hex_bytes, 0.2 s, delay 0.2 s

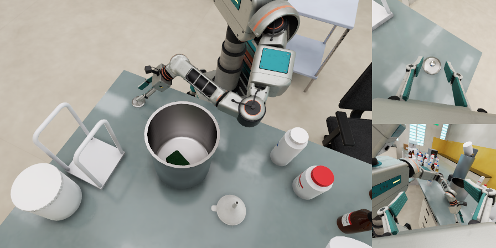R -58 508 1051, 60 15 -79, -68 -42 -60, 144. L -198 922 704, -70 72 1, 1 0 100, 60. Camera 999, 1 86 50, 100 -1 0

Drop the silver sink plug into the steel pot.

8008008008008008000027B88098CB800800800958
